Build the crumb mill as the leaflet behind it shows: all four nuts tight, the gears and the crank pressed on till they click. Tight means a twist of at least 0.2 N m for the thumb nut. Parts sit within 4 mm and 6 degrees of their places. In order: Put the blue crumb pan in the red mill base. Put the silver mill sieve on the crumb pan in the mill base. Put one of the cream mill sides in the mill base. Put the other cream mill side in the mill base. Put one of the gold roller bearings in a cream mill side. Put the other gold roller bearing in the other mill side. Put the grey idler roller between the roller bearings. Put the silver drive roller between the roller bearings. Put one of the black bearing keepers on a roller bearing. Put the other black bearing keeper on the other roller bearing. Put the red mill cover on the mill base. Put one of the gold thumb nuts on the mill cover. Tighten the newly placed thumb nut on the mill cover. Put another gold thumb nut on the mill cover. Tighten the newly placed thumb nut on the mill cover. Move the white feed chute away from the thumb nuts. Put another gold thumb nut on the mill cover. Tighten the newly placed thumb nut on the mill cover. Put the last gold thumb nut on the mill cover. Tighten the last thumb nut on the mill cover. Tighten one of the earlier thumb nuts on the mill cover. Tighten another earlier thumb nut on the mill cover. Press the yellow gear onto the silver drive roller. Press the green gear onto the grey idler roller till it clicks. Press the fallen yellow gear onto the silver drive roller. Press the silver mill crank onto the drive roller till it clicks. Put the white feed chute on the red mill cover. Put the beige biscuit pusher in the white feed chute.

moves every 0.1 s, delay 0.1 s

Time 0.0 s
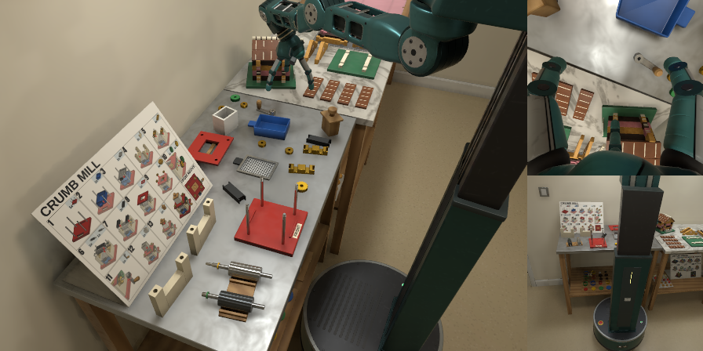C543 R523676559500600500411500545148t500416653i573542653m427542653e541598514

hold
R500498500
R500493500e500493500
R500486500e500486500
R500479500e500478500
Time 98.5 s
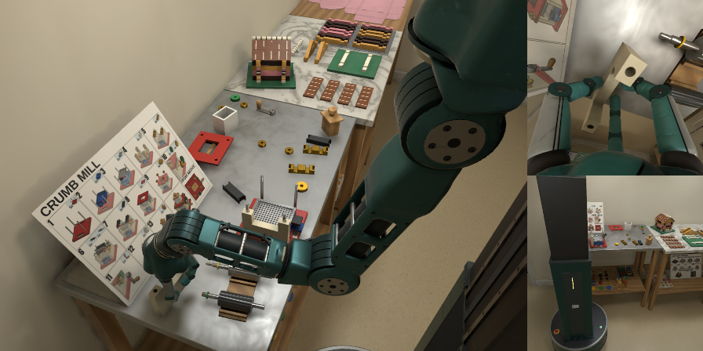C543 R454694367500600500590500456027t500470653i516509653m486508653e535647351

Ri495497500m505497500
Ri495497500m505497500
Ri495497500m505497500
Ri495497500m505497500
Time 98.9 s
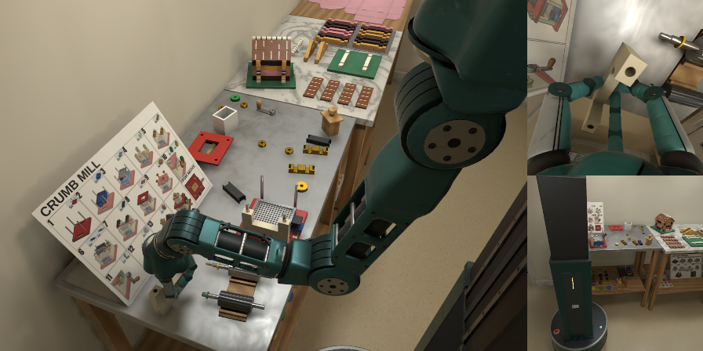C543 R454694367500600500590500456017t500470653i510506653m492505653e535647351

Ri495497499m504498499
Rt500504499i495497497m505497497
Rt500510497i488493492m512493492
Rt500516494i482490487m519489486
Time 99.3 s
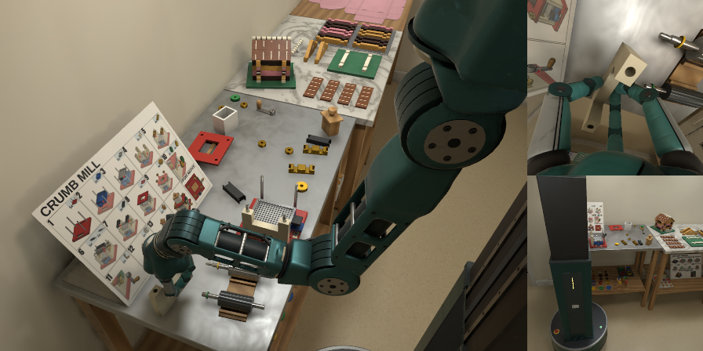C543 R454694367500600500590500456012t500472652i507504652m494503653e535647351

Rt500516493i480489485m521488484
Rt500516494m521488485
hold
R500497500i481489486
R500494500
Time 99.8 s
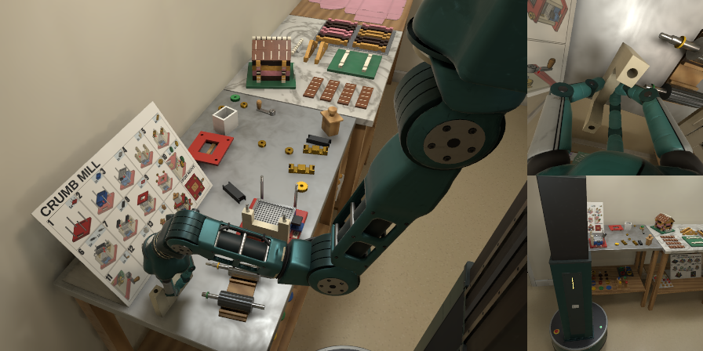C543 R454694367500600500590500456010t500474652i506503652m495503652e535647351

R500487500
R500481500
R500474501500501500500
R501472504500503500500
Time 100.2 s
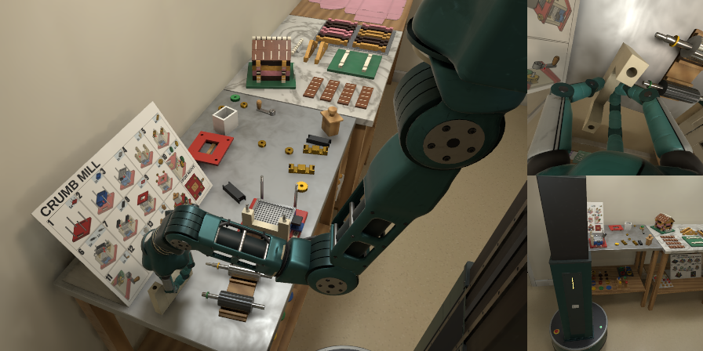C543 R454686367500600500590500456010t500474652i506503652m495503652e533647351

R503478510500506500500
R504485517500510500500
R506487524500514500500
R508485529500516499500
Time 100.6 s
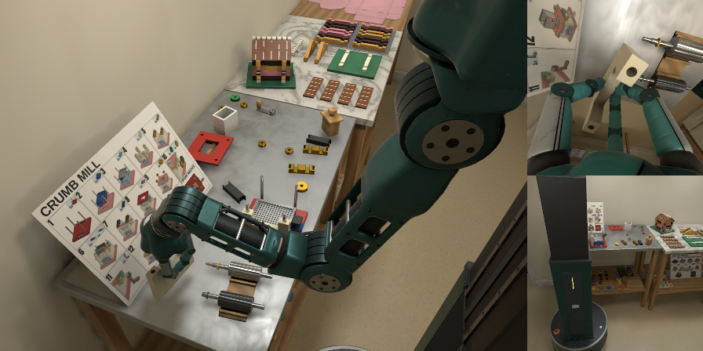C543 R456680373500600500584500446010t500474652i506503652m495503652e531646353

R511483532500517499500
R512482534500518500500
R514481535501519500500
R516480535501519499500
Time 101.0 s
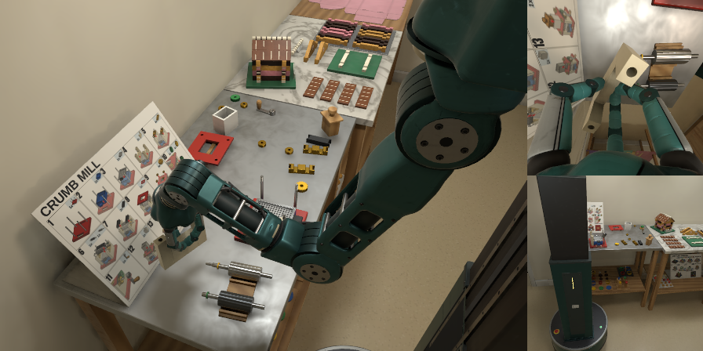C543 R460673387500600499567499426010t500474652i506503652m495503652e528644357

R518479535500518500500
R520480535500518500500
R524481534500518499500
R526481533500519499500
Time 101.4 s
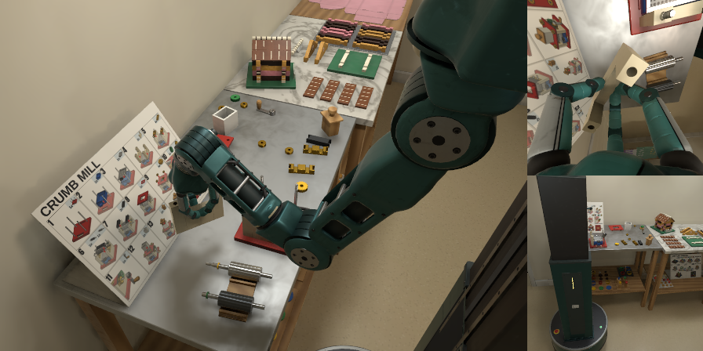C543 R470663404500600499541499409010t500474652i506503652m495503652e526642364

R529483531500519500500
R532484530501518500500
R535487527500518499500
R536489524500518499500
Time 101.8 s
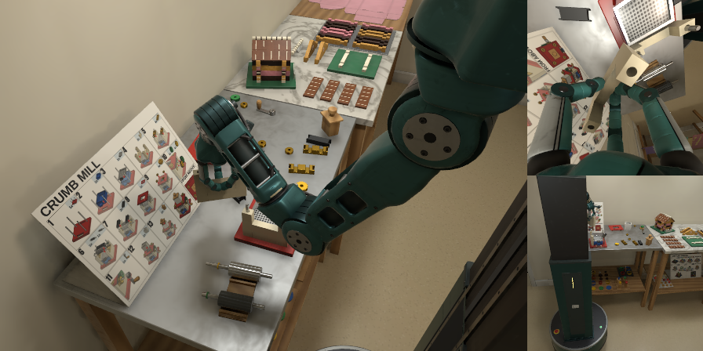C543 R481658416500600498517499401010t500474652i506503652m495503652e527641370

R537492522500518499500
R538495519500518499500
R536499515501517499500
R532501510501515500500
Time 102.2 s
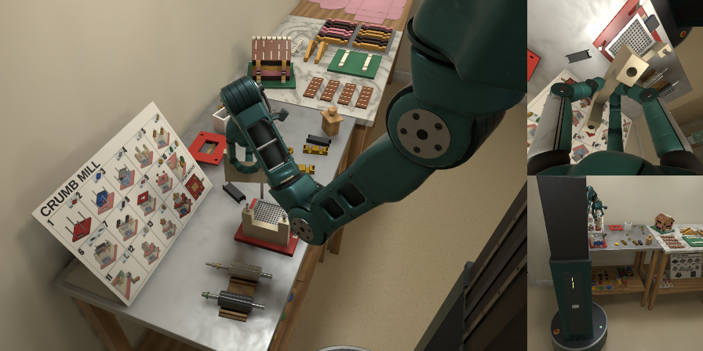C543 R498655425500600498489498401010t500474652i506503652m495503652e531642374

R528502507501512500500
R523502505501510499500
R517502503501508499500
R512503501501506499500
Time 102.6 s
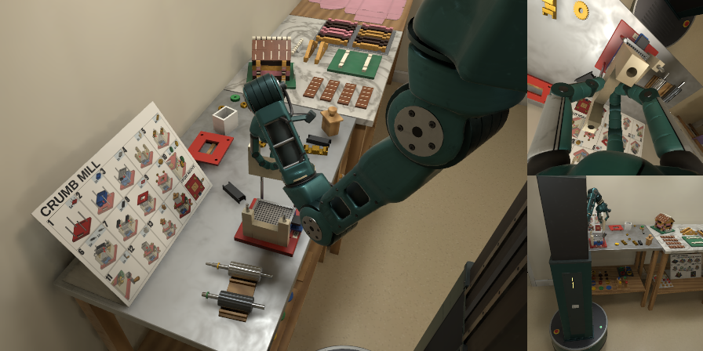C543 R509656429500600499472499404010t500474652i506503652m495503652e536643374

R507501500
hold
hold
hold
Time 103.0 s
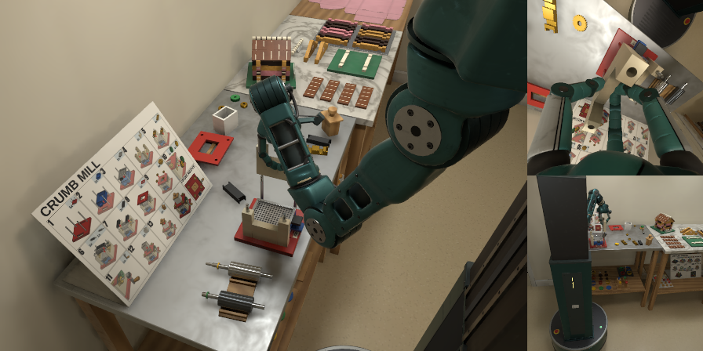C543 R511657429500600500468500405010t500474652i506503652m495503652e536643374

hold
R500502500
R500504500501500500500
R500504500
R500504500
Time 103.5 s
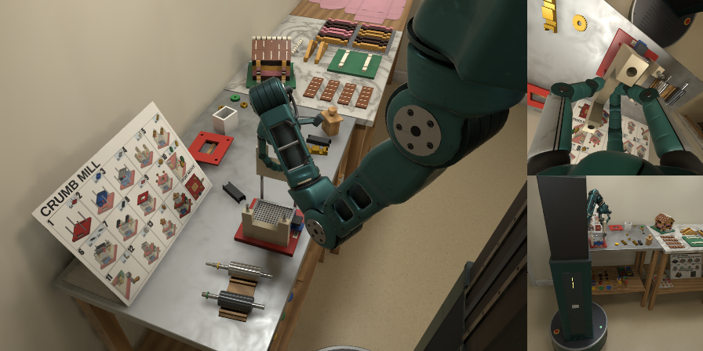C543 R511659429500600500468500405010t500474652i506503652m495503652e537644373

R500504500
R500503500
R500502500
R500502499
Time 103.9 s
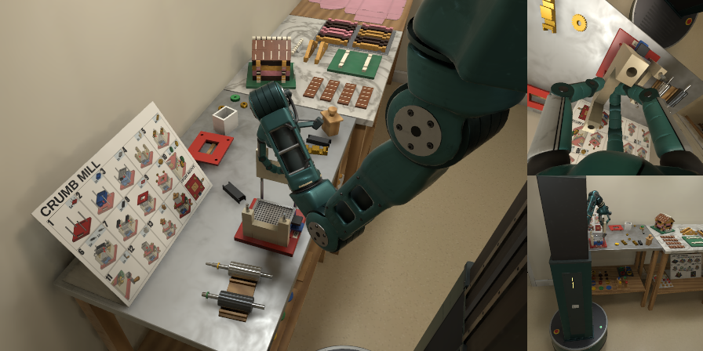C543 R511661429500600500468500405010t500474652i506503652m495503652e538644372

hold
hold
R500499500
hold
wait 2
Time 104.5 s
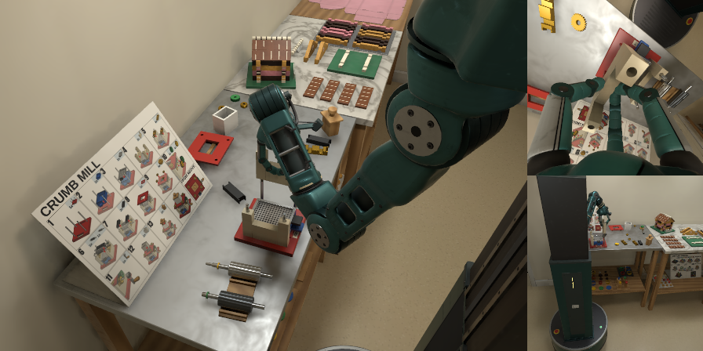C543 R511661429500600500468500405010t500474652i506503652m495503652e538645371

R500501500
R500505500
R500506499
R500506499
R500506500
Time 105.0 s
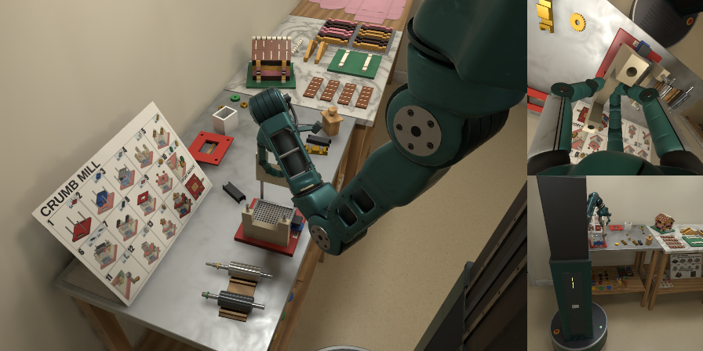C543 R511664429500600500468500405010t500474652i506503652m495503652e539645370

R500506500
hold
R500500500
hold
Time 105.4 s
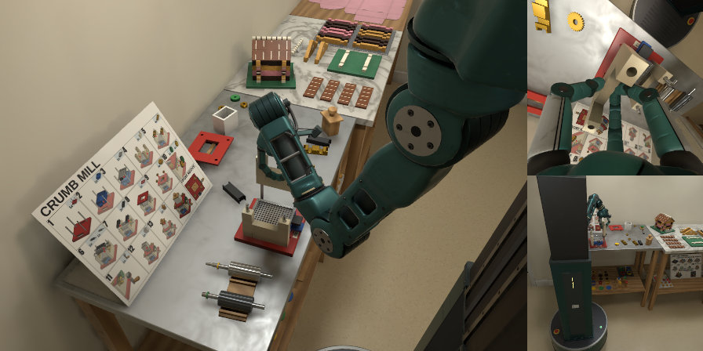C543 R511666429500600500468500405010t500474652i506503652m495503652e540645369

hold
R500503499
R500507499
R500509500
R500509500
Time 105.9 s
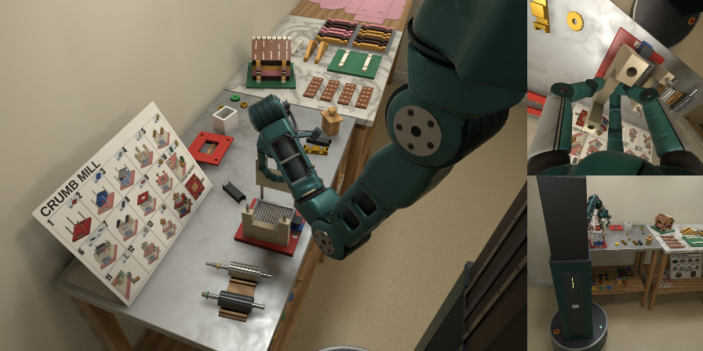C543 R511669429500600500468500405010t500474652i506503652m495503652e541646368

R500509500
R500508500
R500508500
R501508500
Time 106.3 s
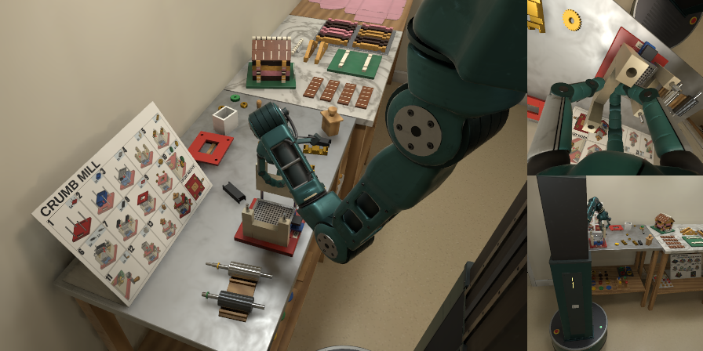C543 R511673429500600500468500405010t500474652i506503652m495503652e542647367

hold
R500500500
hold
hold
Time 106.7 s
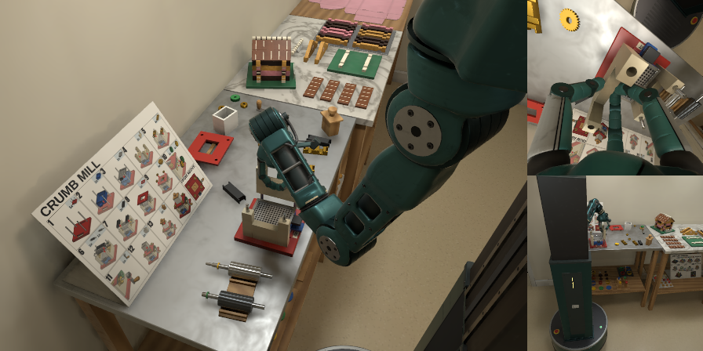C543 R511675429500600500468500405010t500474652i506503652m495503652e542647366

hold
R500502500
R500505500
R500507500
R500506501
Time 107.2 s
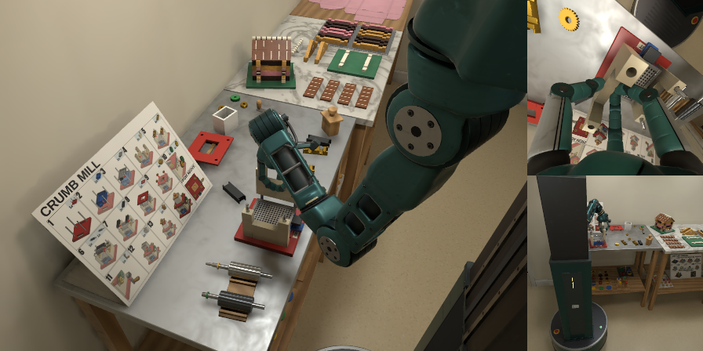C543 R511677429500600500468500405010t500474652i506503652m495503652e543647365

R500506501
R500506500
R500507500
R500506500
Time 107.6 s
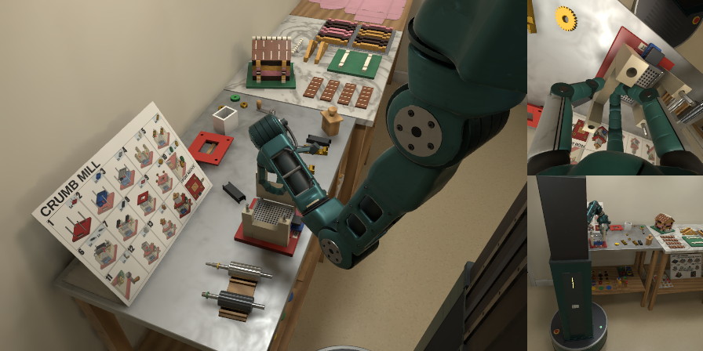C543 R511680429500600500468500405010t500474652i506503652m495503652e544647365

R500503500
hold
hold
R500504500
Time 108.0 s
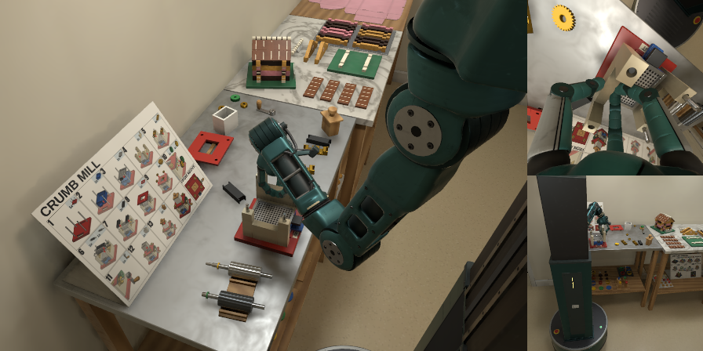C543 R511681429500600500468500405010t500474652i506503652m495503652e544647364

R500510500
R500512500
R500512500
R500511500
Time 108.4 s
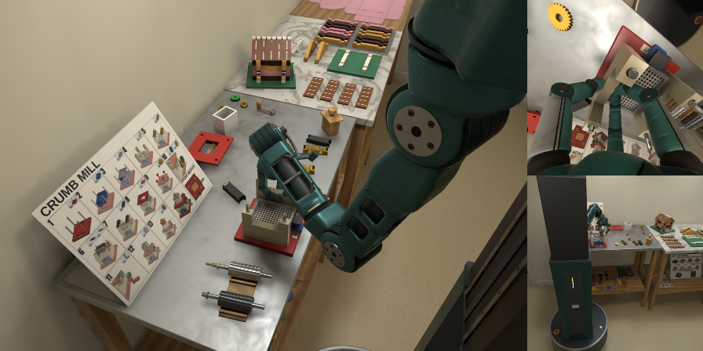C543 R511686429500600500468500405010t500474652i506503652m495503652e545648363

R500510500
R500506500
hold
hold
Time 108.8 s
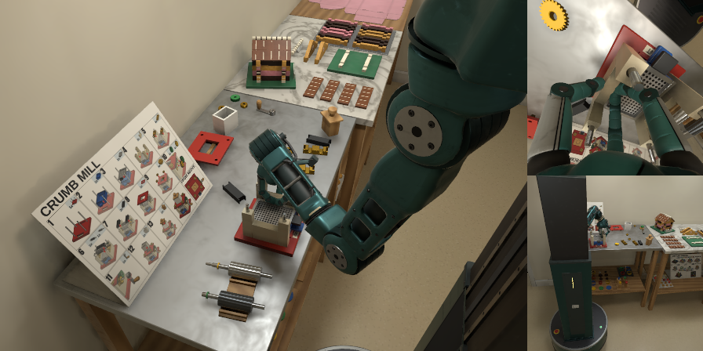C543 R511689429500600501468501405010t500474652i506503652m495503652e545648362

R500503500t500508497i490494494m511494493
Rt500500499i499500500m501500500
Rt500499500i501500500m499500500
Rt500499500i501501500m498501500
Rt500499500i502501500m498501500
Rt500498500i502501500m497502500
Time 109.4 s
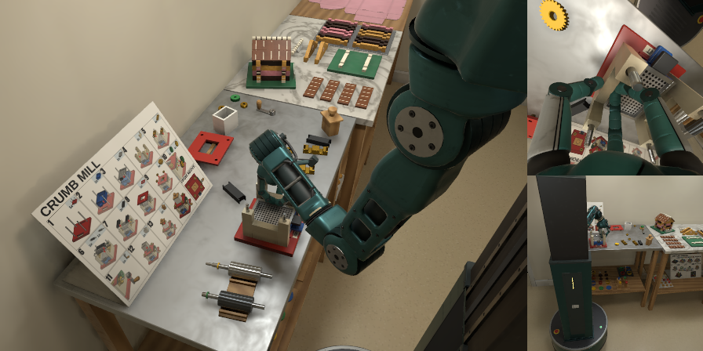C543 R511689429500600501468501405013t500471652i508504652m494504652e545648362

Rt500491500i513507501m487507501
Rt500488500i523513500m476514500
Rt500492500i525515500m473516500
Rt500499500i522513500m476514499
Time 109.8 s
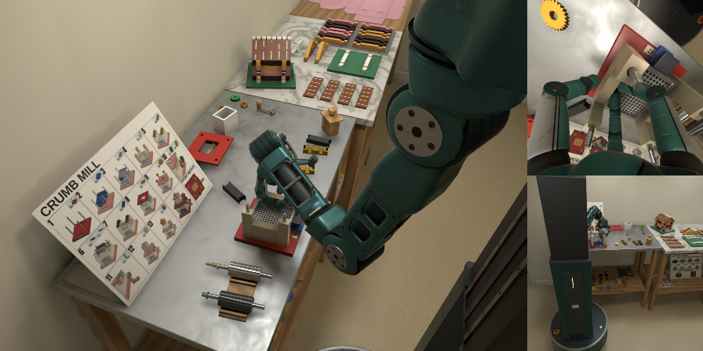C543 R511689429500600501468501405048t500460652i525514651m476514651e545648362

Rt500503500i511506500m487507500
Rt500504500i498499501m502499501
Rt500504500i493496501m508495502
Rt500504500i493496501
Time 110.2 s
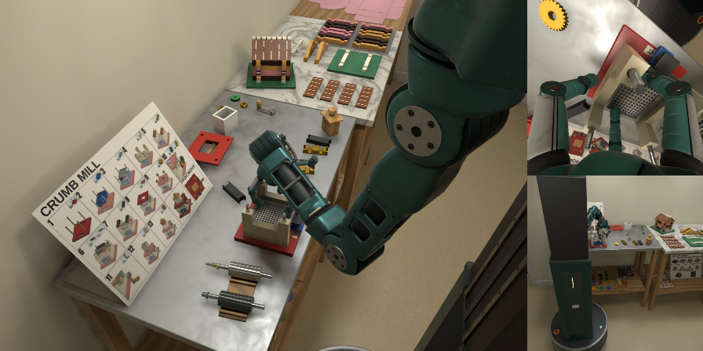C543 R511690429500600501468501405056t500464652i532518652m468519652e545648362

Rt500504500m505497500
Rt500503500
R500498500
R500489500
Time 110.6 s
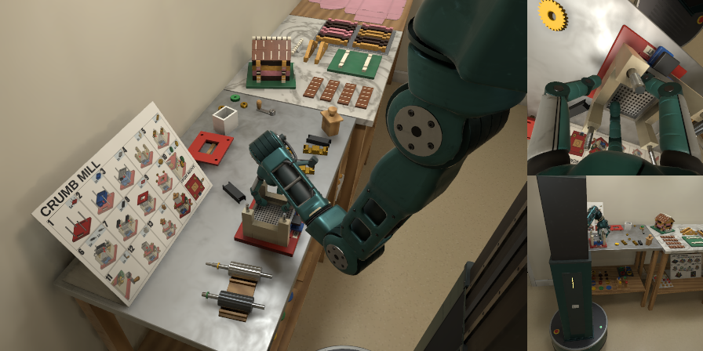C543 R511689429500600500468500405047t500468652i528516652m472516652e545648362

R500478500
R500469500
R500463502500499500500t500496500i503502500m497502500
R503458507500498500500t500491500i507504500m493504500
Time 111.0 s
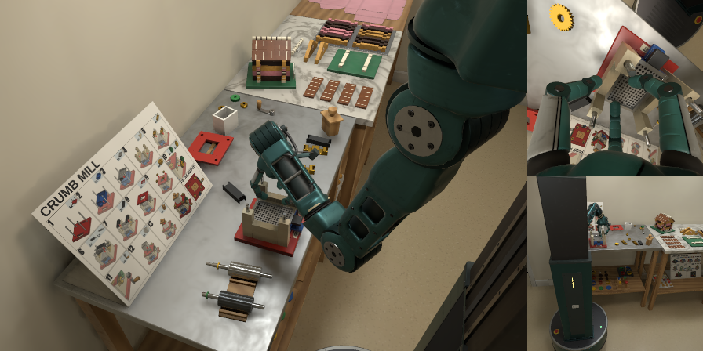C543 R511679429500600501468501405047t500469652i528516652m472516652e543647365

R507460514499496500500i507504500
R513472528499495500500
R519487540499494499500
R522500545500494499500
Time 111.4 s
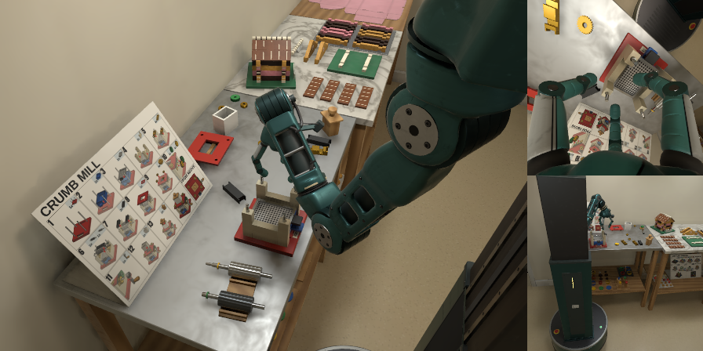C543 R515665438500600500474500403063t500460652i535520652m466520652e540643376

R521509545500494500500
R520517543500495500500
R519523540501495500500
R517527535501495501500
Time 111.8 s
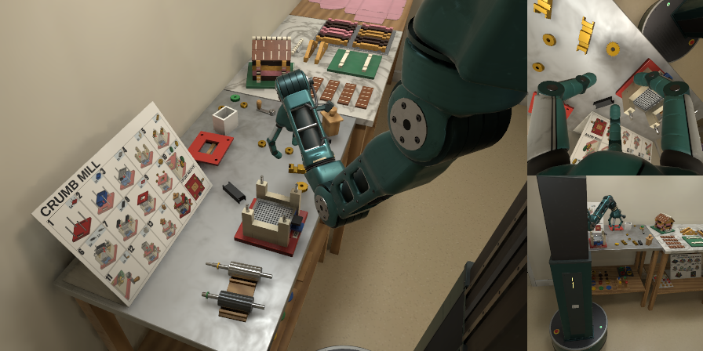C543 R525671460501600499484499401064t500460652i535520652m466520652e543640386

R514530530501496501500
R511531523501497500500
R507530516501497500500
R504527510
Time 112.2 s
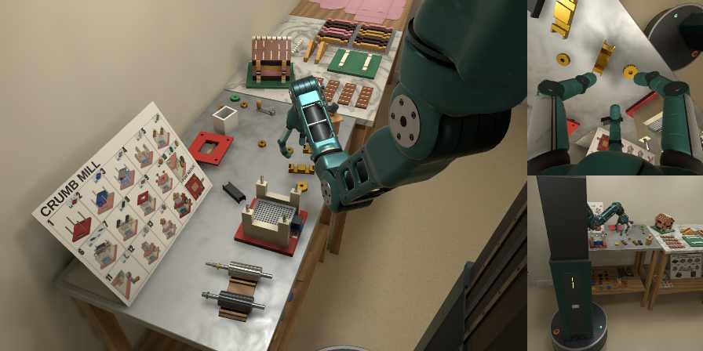C543 R530682470500600499489499401064t500460652i535520652m466520652e545638391

R502524505501498500500
R501520503
R501515501501499500500
R500508500
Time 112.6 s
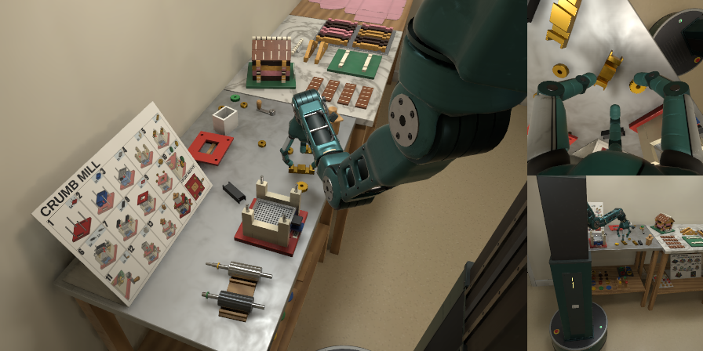C543 R531692472500600499491499400064t500460652i535520652m466520652e546637391

hold
hold
hold
R500500500
hold
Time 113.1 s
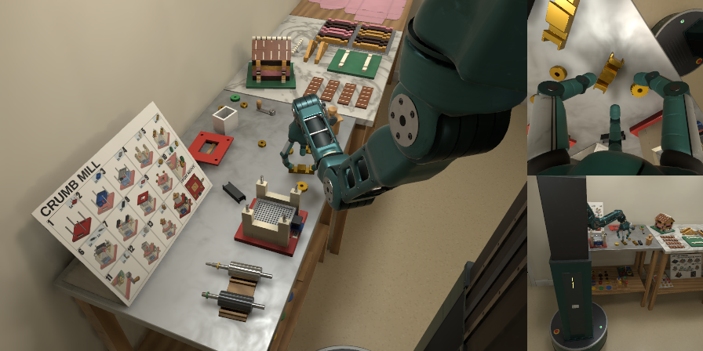C543 R531693472500600500492500400064t500460652i535520652m466520652e546638391

hold
R500508500
R500516499
R500518499501500500500
R500516500
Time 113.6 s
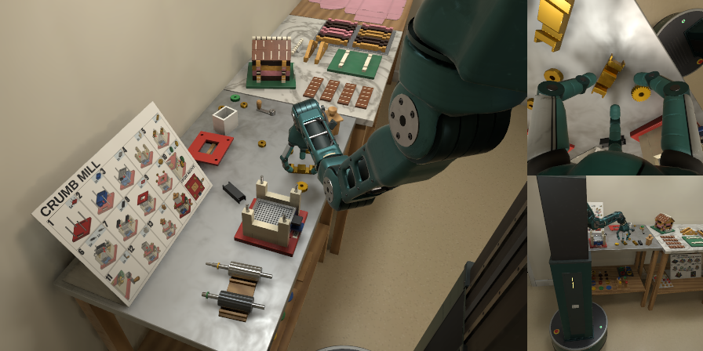C543 R531698472500600500491500400064t500460652i535520652m466520652e546638390

R500514500
R500511500
hold
hold
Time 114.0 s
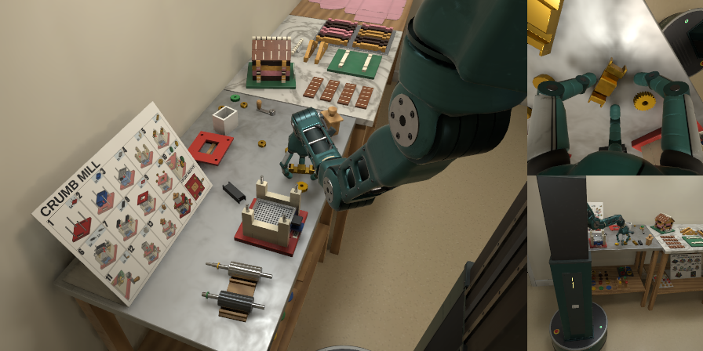C543 R531703472500600500492500400064t500460652i535520652m466520652e546638391

hold
Rt500505500i496497500m504498500
hold
Rt500505500i496497500m504498500
Rt500502500i496498500m504498500
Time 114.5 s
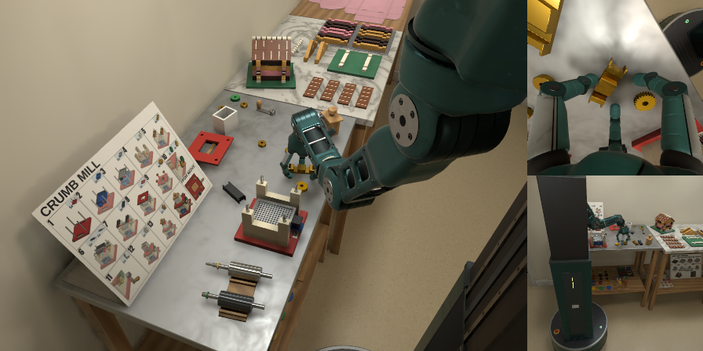C543 R531703472500600500491501400056t500464652i532518652m469518652e546638391

Rt500499500i496498500m504498500
Rt500499500i496498500m504498500
Ri496498500m504498500
Ri496498500m504498500
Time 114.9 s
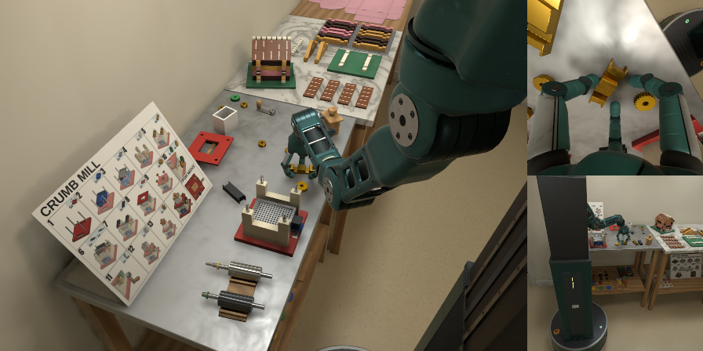C543 R531703472500600500491500400050t500463653i527516652m473516652e546638391

Ri496498500m504498500
Ri496498500m504498500
Ri496498500m504498500
Ri496498500m504498500
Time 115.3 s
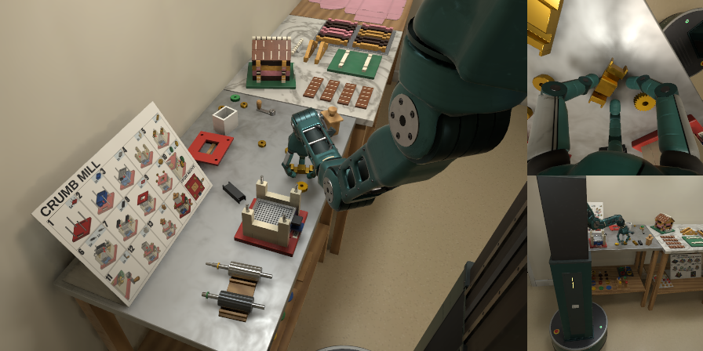C543 R531703472500600500491500400043t500463653i523513652m477513652e546638391

Ri496498500m504498500
Ri496498500m504498500
Ri496497500m504498500
Ri496497500m504498500
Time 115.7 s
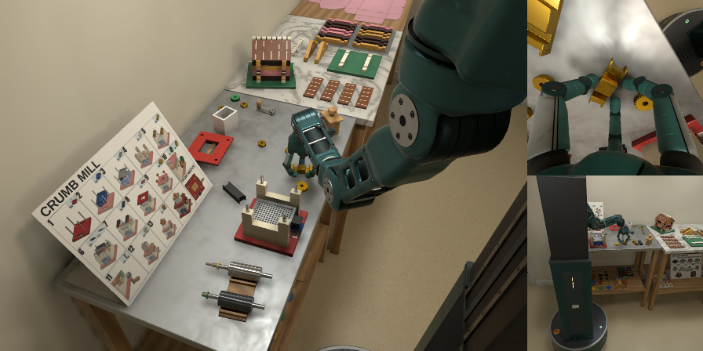C543 R531703472500600500491500400036t500463653i518511653m482511652e546638391

Ri496497500m504498500
Ri495497500m504498500
Ri495497500m504498500
Ri495497500m504498500
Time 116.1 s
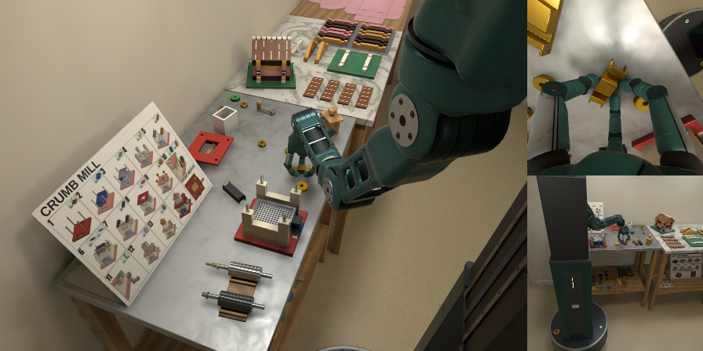C543 R531703472500600500491500400029t500464653i513508653m486508652e546638391

Ri495497500m504498500
Ri495497500m504497500
Ri495497500m504497500
Ri495497500m505497500
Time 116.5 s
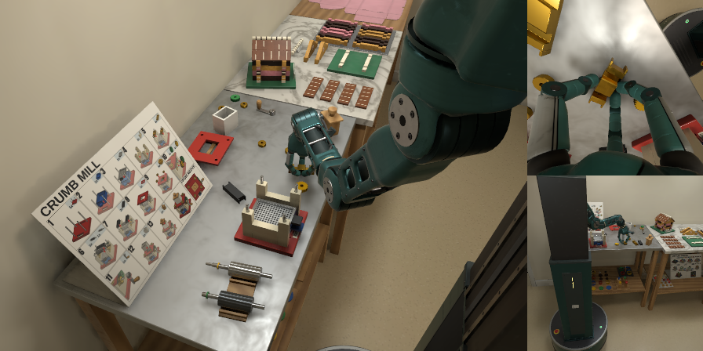C543 R531703472500600500491500400021t500464653i508504653m491505653e546638391

Rm505497500
Rt500504499i494497496m504497497
Rt500510498i488493492m511494493
Rt500515496i482490487m516491488
R500500500i481489487m517490488
